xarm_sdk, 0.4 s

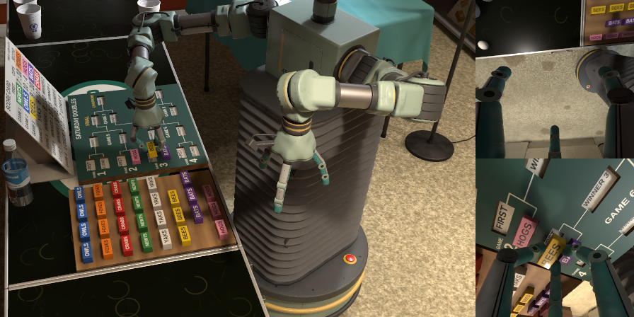R 459 -229 758, -6 10 -99, -91 41 9, 27, tips 0 -24 147, 16 11 145, -16 11 145. L 496 364 1043, 0 0 -100, 0 -100 0, 142, tips 0 82 147, 71 -41 147, -71 -41 147. Base. Camera 1267 1038 1928, -52 -57 -63, -76 65 5
right.set_servo_cartesian([458.7, -229.3, 757.6, 174.6, 3.6, -114.9])
right.set_gripper_position(160)
right.move_thumb(0.0, -24.4, 146.7)
right.move_index(16.2, 11.5, 145.0)
right.move_middle(-16.2, 11.3, 145.4)
left.set_servo_cartesian([495.8, 364.3, 1043.4, -180.0, 0.1, 0.0])
left.set_gripper_position(850)
left.move_thumb(0.0, 82.0, 146.6)
left.move_index(71.1, -41.0, 146.5)
left.move_middle(-71.1, -41.1, 146.5)
base.move(0.0, 0.0, 0.0)

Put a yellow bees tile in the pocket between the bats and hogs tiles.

right.set_servo_cartesian([458.6, -230.8, 749.9, 174.2, 3.8, -114.5])
right.set_gripper_position(71)
right.move_thumb(0.0, -17.9, 144.2)
right.move_index(14.3, 8.5, 143.1)
right.move_middle(-14.2, 8.4, 143.3)
base.move(0.1, 0.1, 0.0)
